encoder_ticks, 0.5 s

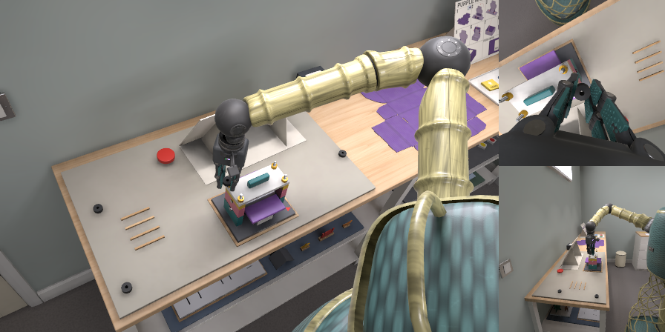R joints 120 51 58 122 -78 -73 -64, 615 -203 212, 0 1 -100, 78 63 0, 23. Torso joints 729. Base. Camera 130 248 1097, 43 -46 -78, -65 -76 10
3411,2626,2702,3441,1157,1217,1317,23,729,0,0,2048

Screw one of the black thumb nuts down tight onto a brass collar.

3408,2638,2689,3440,1141,1224,1287,14,729,0,0,2048
